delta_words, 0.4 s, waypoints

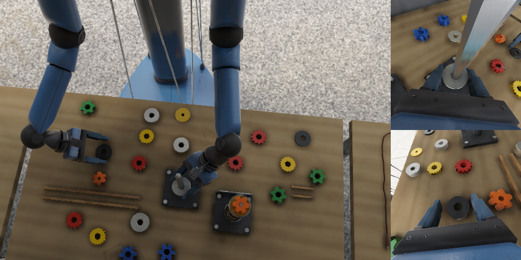R -320 1198 305, 74 67 -2, -3 1 -100, 70. L -56 1156 178, -62 67 -42, -56 0 83, 57. Base. Camera 1220, -1 95 30, 100 1 0

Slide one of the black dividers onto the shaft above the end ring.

R down 5 tipaway 0 close 40 L down 3 tipaway 0 open 15 B500500500
